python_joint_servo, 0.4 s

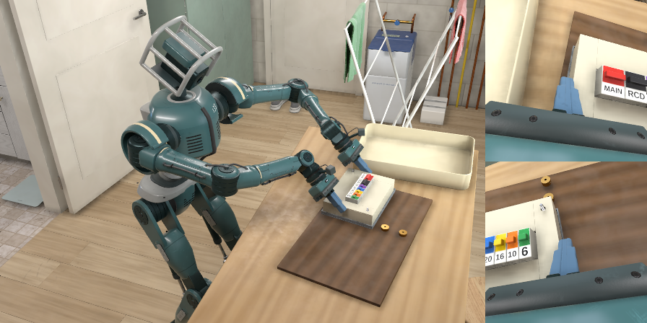R joints 83 -7 -96 65 -141 71 78, 613 111 66, 73 3 -68, 8 -100 4, 0. L joints 69 67 -79 103 41 -53 -121, 584 363 64, 73 9 -68, 12 -99 1, 0. Torso joints 353. Base. Camera 1262 -1190 1173, -54 65 -53, 79 61 -5
right.servo_j([1.446, -0.122, -1.670, 1.130, -2.462, 1.233, 1.366])
right.gripper.move(0.000)
left.servo_j([1.198, 1.167, -1.372, 1.806, 0.717, -0.922, -2.113])
left.gripper.move(0.000)
torso.move(0.353)
base.move(0.000, 0.000, 0.000)

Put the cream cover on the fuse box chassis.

right.servo_j([1.446, -0.085, -1.668, 1.186, -2.464, 1.223, 1.373])
left.servo_j([1.194, 1.186, -1.371, 1.803, 0.743, -0.880, -2.140])
